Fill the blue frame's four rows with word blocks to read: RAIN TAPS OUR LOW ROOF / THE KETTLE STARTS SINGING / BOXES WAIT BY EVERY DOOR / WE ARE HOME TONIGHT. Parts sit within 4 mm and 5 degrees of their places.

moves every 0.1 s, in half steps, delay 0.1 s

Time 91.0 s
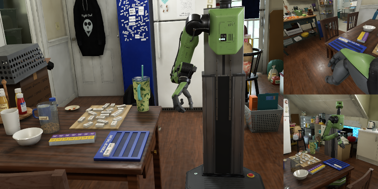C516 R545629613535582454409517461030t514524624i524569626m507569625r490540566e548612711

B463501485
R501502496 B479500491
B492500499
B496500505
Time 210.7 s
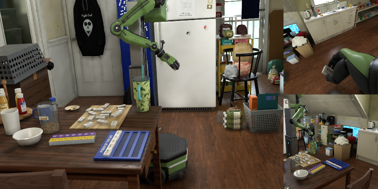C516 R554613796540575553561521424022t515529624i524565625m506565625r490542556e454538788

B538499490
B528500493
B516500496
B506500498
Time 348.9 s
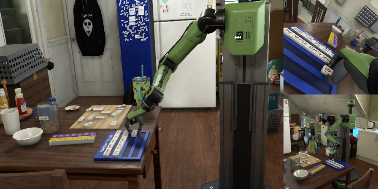C516 R477658616493600501401493514022t515528624i523564625m506564625r490543556e530586678

Rt501500500i500499500m500499500
R500498500t500498500i500501500m500501500
Rt500497500i500503500m500503500
hold
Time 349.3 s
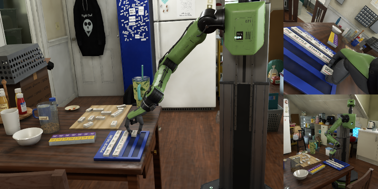C516 R477658616493600502401493514026t515526624i524566625m506566625r490543556e530586678

hold
Rm500501500
hold
R500500500
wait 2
R502496501m500501500
R502488501502500501500
R500478500501500503500r500499503
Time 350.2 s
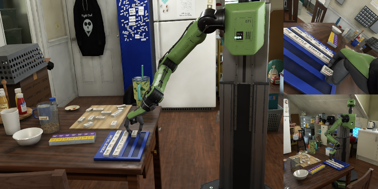C516 R477658616493600502401493514028t515525624i524568625m506568625r490543556e530586678

R501468498501500505500i500501500r500499505
R501458498500500507500r500499505
R501446498502502508500r500499506
R489426496505504515500r500499505
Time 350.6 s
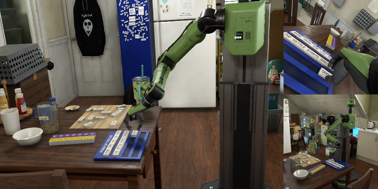C516 R477652616490599502402489514029t515525624i524569625m506569625r490542560e527582679

R476408490507506519500r500499504
R463402484508508521500
R458404481506512520500
R452404483507514519500
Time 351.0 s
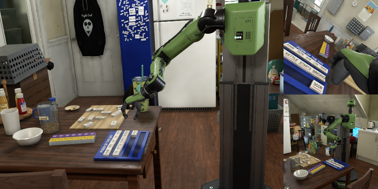C516 R473635614478597507404477517029t515525624i524569625m506569625r490540566e520575678

R453402485507516519500
R452400490507520519500
R456402495507520516500
R464416497504518512500
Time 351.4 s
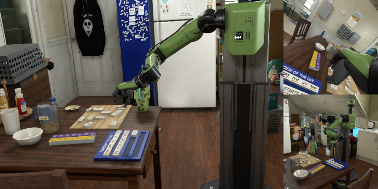C516 R463615611467593515410464526029t515525624i524569625m506569625r490540566e513571671

R474436501504514509500
R486464503501510505500
hold
hold
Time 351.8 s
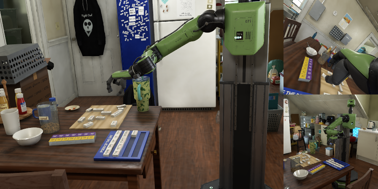C516 R457601611463591520416458534029t515525624i524569625m506569625r490540566e509568666

hold
R501498498
R501490498e500490500
R500474500e500474500
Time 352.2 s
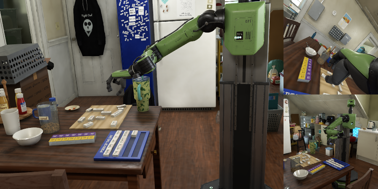C516 R457601611463590521416458535029t515525624i524569625m506569625r490540566e509568666

R500458500e500458500
R502446501e498452499
R502442501e498450499
R500448500e498450499
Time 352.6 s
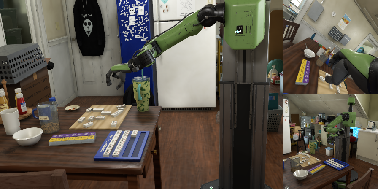C516 R457590611462590521417457535029t515525624i524569625m506569625r490540566e509558666

R500454500e500454500
R500464500e503456502
R502480501e504470505
R502494501
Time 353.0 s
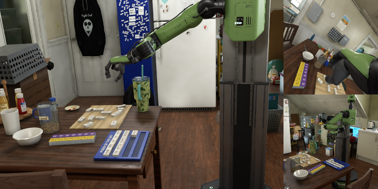C516 R457583611463590521416458535029t515525624i524569625m506569625r490540566e509551666

hold
hold
hold
hold
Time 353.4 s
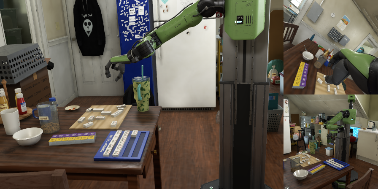C516 R457583611463590521416458535029t515525624i524569625m506569625r490540566e509550666

B499500501
B495500504
B489500510
B483500516
B478500521
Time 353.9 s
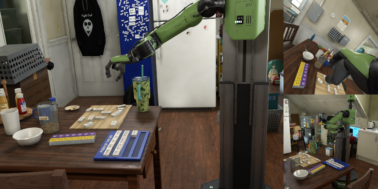C516 R458583611463590520416458534029t515525624i524569625m506569625r490540566e510550667

R502498501500498500500 B473499526
B468499531
R501498498 B463499535
B459498538
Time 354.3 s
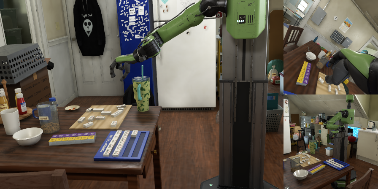C516 R464583610461590517414458527029t515525624i524569625m506569625r490540566e512549669

B454498543
B449498546
B445497549
B441497554
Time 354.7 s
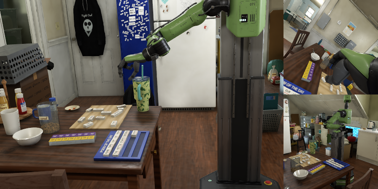C516 R474583609459590513411458517029t515525624i524569625m506569625r490540566e515549673

R500500500 B438496556
B435496558
B432496562
B429496562
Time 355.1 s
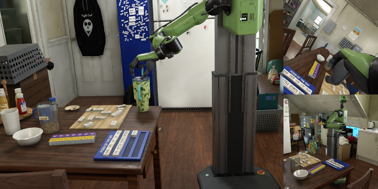C516 R489583608458591506409458502029t515525624i524569625m506569625r490540566e519550678

B427495565
R501500502 B425495568
B424495568
B422495569
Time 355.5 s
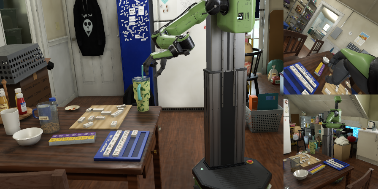C516 R508583613458591497411458483029t515525624i524569625m506569625r490540566e523550689

B421494571
B420494571
B421494570
B421494569
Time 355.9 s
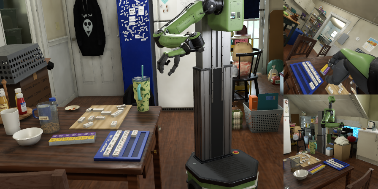C516 R524583620459591489415458467029t515525624i524569625m506569625r490540566e524550696

B422494570
B422494568
B424495566
B425495565
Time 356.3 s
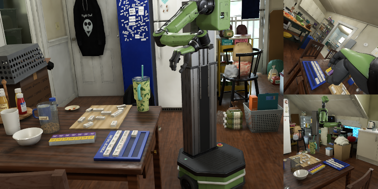C516 R539583631462591481424458451029t515525624i524569625m506569625r490540566e524550705

B428495565
B430495563
B433495559
B436496556
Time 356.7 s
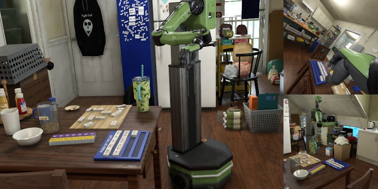C516 R551583644466591474435458437029t515525624i524569625m506569625r490540566e522550714

B439496552
B443497548
R500500498 B446497545
B451497541
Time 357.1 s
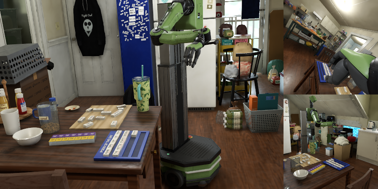C516 R559583656471591469446458427029t515525624i524569625m506569625r490540566e519550720

B455498537
B460498531
R501502498 B464499527
B469499524
